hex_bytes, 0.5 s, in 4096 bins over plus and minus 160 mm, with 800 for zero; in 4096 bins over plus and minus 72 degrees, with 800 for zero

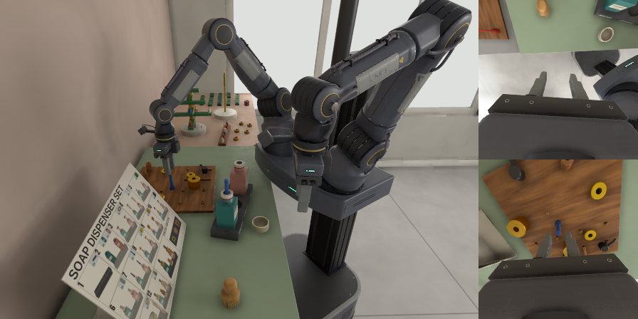R -256 569 909, 0 100 0, 20 0 98, 27. L 136 391 503, 0 100 0, 11 0 99, 46. Base. Camera 672, 0 50 86, 100 0 0

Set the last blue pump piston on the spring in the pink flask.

80A7FB8AE800800800C16800800800800800800957800800800
